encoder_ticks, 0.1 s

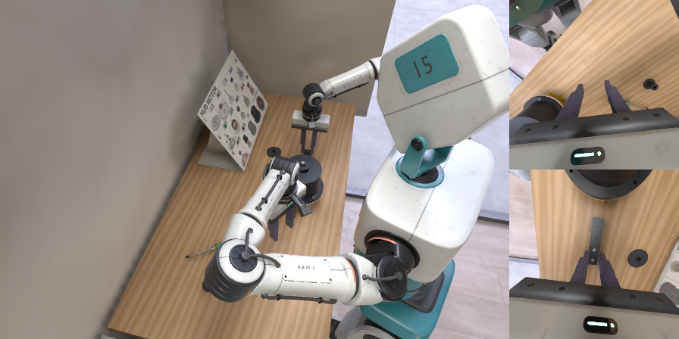R joints 105 49 -117 100 -83 73 -63, 471 -267 55, 0 0 -100, 94 35 0, 24. L joints 124 42 -113 128 111 -76 66, 330 150 161, 0 0 -100, 22 98 0, 52. Torso joints 378. Base. Camera 54 625 1052, 40 -52 -75, -82 -57 -4
3238,2611,721,3186,1101,2881,1333,24,3464,2524,767,3508,3312,1181,2800,52,378,0,0,2048

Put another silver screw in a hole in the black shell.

3214,2606,715,3180,1085,2860,1336,24,3464,2524,767,3508,3312,1181,2800,52,378,0,0,2048
